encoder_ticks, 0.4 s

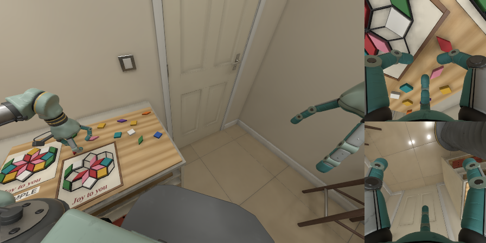R joints 122 53 -85 117 -109 136 109, 362 -254 298, 0 0 -100, 0 100 0, 142, tips 0 -82 147, 71 41 147, -71 41 147. L joints 52 99 -60 105 -116 97 88, 305 574 56, 0 -1 -100, -34 94 0, 48, tips 0 32 133, 28 -16 133, -28 -16 133. Torso joints 344. Base. Camera 104 24 524, 71 20 -68, 27 -96 0
3437,2654,1077,3382,805,3600,3283,142,0,-82,147,71,41,147,-71,41,147,2639,3170,1361,3246,727,3149,3052,48,0,32,133,28,-16,133,-28,-16,133,344,0,0,2048

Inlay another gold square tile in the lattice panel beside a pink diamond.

3437,2655,1078,3383,806,3600,3283,142,0,-82,147,71,41,147,-71,41,147,2686,2957,1444,2984,538,3329,2875,48,0,32,133,28,-16,133,-28,-16,133,344,0,0,2048
